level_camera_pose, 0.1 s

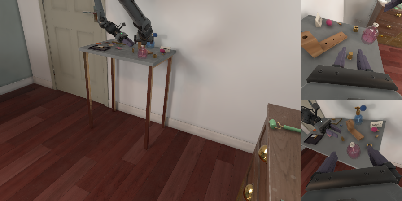R -31 308 1453, -6 47 88, 100 0 6, 94. L -130 379 1663, 81 47 -36, -40 0 -92, 35. Base. Camera 1245, 3 46 89, 100 -6 0
R492577613494547588600500506094 L467595666581547464460500408035 B500500500

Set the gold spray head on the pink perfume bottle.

L468596666580547463458500409035
